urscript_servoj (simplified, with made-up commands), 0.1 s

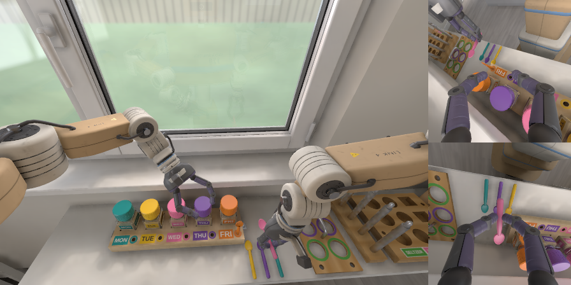R joints 94 20 -109 116 -70 -9 82, 326 -149 124, 6 4 -100, -22 98 3, 6, tips 0 -11 146, 0 11 146. L joints 86 16 -96 63 -66 42 82, 392 50 190, -37 -61 -70, -56 75 -35, 44, tips 0 30 146, 0 -30 146. Torso joints 531. Base. Camera 108 5 653, 79 4 -61, 5 -100 0
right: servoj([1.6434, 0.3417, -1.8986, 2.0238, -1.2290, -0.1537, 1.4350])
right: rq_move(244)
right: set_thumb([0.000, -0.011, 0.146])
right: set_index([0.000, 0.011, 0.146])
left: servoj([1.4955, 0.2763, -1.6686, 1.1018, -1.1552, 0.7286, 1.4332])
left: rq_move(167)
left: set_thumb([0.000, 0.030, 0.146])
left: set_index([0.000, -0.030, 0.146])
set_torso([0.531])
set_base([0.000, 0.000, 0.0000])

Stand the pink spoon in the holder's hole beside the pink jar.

right: servoj([1.6569, 0.2663, -1.8652, 2.1070, -1.1846, -0.3115, 1.3135])
right: rq_move(255)
right: set_thumb([0.000, -0.005, 0.144])
right: set_index([0.000, 0.003, 0.143])
left: servoj([1.4614, 0.2779, -1.6451, 1.0793, -1.1442, 0.7584, 1.4492])
left: rq_move(166)
left: set_thumb([0.000, 0.030, 0.147])
left: set_index([0.000, -0.030, 0.147])
set_base([0.000, 0.000, 0.0001])
